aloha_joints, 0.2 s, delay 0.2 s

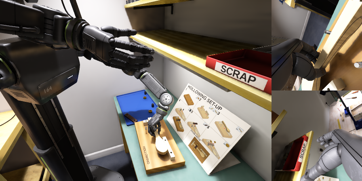R joints 143 40 -120 134 -133 69 22, 515 -80 646, 74 65 -16, 59 -75 -30, 81, tips 13 -10 103, 18 89 104, 3 90 105, -11 90 102, -24 88 86. L joints 53 35 -85 59 115 -69 -149, 483 172 101, 26 -32 -91, 85 52 6, 14, tips 14 -24 105, 21 -51 105, 6 -51 105, -8 -36 47, -19 -35 43. Torso joints 921. Base. Camera 619 -371 703, -34 80 -49, 93 35 -8
[0.931, 0.605, -1.477, 1.028, 2.005, -1.199, -2.606, 0.18, 0.014, -0.024, 0.105, 0.021, -0.051, 0.105, 0.006, -0.051, 0.105, -0.008, -0.036, 0.047, -0.019, -0.035, 0.043, 2.490, 0.702, -2.098, 2.338, -2.330, 1.203, 0.390, 1.00, 0.013, -0.010, 0.103, 0.018, 0.089, 0.104, 0.003, 0.090, 0.105, -0.011, 0.090, 0.102, -0.024, 0.088, 0.086, 0.921, 0.000, 0.000, 0.000]

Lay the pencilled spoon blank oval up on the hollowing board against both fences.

[0.883, 0.520, -1.451, 0.852, 2.022, -1.222, -2.734, 0.00, 0.016, -0.044, 0.097, 0.019, -0.040, 0.102, 0.005, -0.041, 0.101, -0.009, -0.035, 0.047, -0.018, -0.034, 0.044, 2.490, 0.702, -2.098, 2.339, -2.329, 1.203, 0.390, 1.00, 0.013, -0.010, 0.103, 0.018, 0.089, 0.104, 0.003, 0.090, 0.105, -0.011, 0.090, 0.102, -0.024, 0.088, 0.086, 0.921, 0.000, 0.000, 0.000]
